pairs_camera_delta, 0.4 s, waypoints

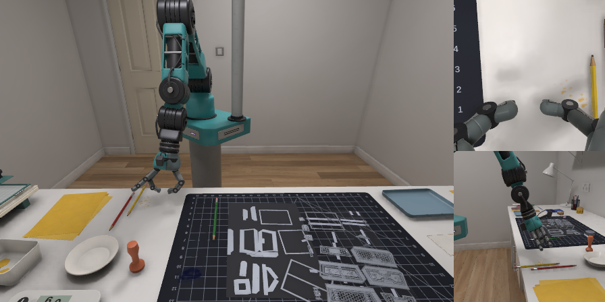R -190 127 678, -13 99 2, -99 -13 -6, 19, tips 0 -18 108, 19 83 111, 0 16 109, -19 86 108. Camera 441, -1 -91 -41

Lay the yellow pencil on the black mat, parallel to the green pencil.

position x=-82 y=+1 z=+33 rotation rx=+0.4 ry=-0.7 rz=-0.4 grip=+1 thumb thumb_x=+0 thumb_y=+0 thumb_z=+0 index index_x=+0 index_y=+3 index_z=-3 middle middle_x=+0 middle_y=+0 middle_z=+0 ring ring_x=+0 ring_y=+1 ring_z=+0
